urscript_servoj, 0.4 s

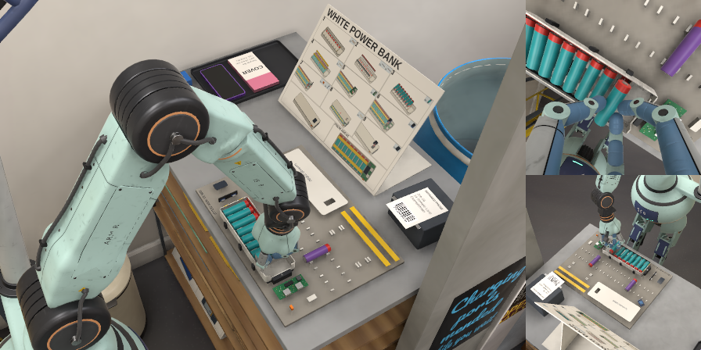R joints 0 19 124 25 31 67, 377 59 54, -1 22 -97, 3 -97 -22, 14, tips 0 -19 146, 10 9 143, -9 9 143. Torso joints 275. Base. Camera 40 -531 1062, 32 59 -74, 88 -48 0
servoj([-0.0077, 0.3389, 2.1669, 0.4416, 0.5463, 1.1628])
rq_move(230)
set_thumb([0.000, -0.019, 0.146])
set_index([0.010, 0.009, 0.143])
set_middle([-0.009, 0.009, 0.143])
set_torso([0.275])
set_base([0.000, 0.000, 0.0000])

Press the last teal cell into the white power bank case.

servoj([-0.0054, 0.3425, 2.1695, 0.4512, 0.5382, 1.1531])
rq_move(255)
set_thumb([0.000, -0.008, 0.141])
set_index([0.005, 0.003, 0.140])
set_middle([-0.004, 0.002, 0.139])
set_base([0.000, 0.000, -0.0001])
